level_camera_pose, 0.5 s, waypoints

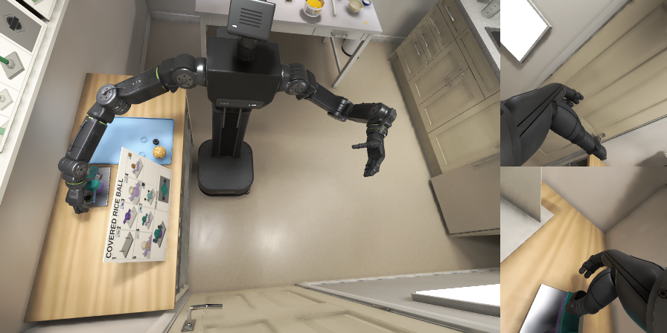R -530 1084 234, 0 100 0, -17 0 -98, 50, tips 13 4 104, 20 66 105, 5 67 105, -9 34 55, -18 33 50. L 465 638 307, -85 2 -52, -51 -19 84, 81, tips 13 10 103, 18 -89 104, 3 -89 105, -11 -90 102, -24 -88 86. Base. Camera 1161, 14 92 38, 99 -15 0
R368771308500600500483500402050t500500500i500500500m500500500r500500500l500500500 L616659327415502448449481584081t500500500i500500500m500500500r500500500l500500500 B500500500

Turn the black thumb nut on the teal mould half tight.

R361771306499600500483500402037t499514499r500500499 L616660326 B500500501
